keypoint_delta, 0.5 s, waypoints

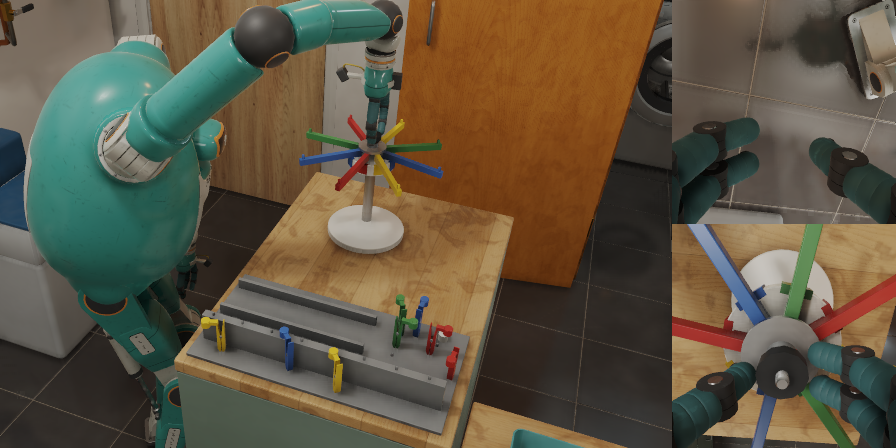R 110 678 1278, 1 100 0, 20 -1 98, 31, tips 0 -26 145, 12 22 146, -12 23 147. L -399 1457 1661, -6 100 -8, -17 -8 -98, 30, tips 0 24 146, 12 -23 147, -12 -23 147. Base. Camera 1829, 3 58 81, 100 -5 0

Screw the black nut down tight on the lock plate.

R501500499553499516447499487t500500500i500501500m500500500 L500500500499500495501500504t500500500i500500500m500500500
